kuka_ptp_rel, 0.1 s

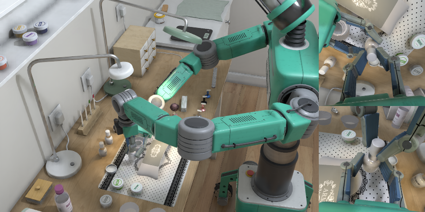R joints 75 -11 80 49 -41 -16 120, 592 278 66, 22 89 -40, 97 -25 0, 32. L joints 102 36 69 82 101 78 -103, 595 283 106, 0 0 -100, -56 83 0, 19. Torso joints 236. Base. Camera 261 1226 1121, 17 -75 -64, -98 -19 -4

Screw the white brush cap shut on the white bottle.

R: PTP_REL {A1 0.02, A2 0.02, A3 -0.02, A4 0.05, A5 -0.03, A6 0.03, A7 0.06}
R: GRIP(0.0)
L: PTP_REL {A1 -0.16, A2 0.04, A3 0.35, A4 0.02, A5 -0.21, A6 0.23, A7 -9.22}
L: GRIP(0.0)
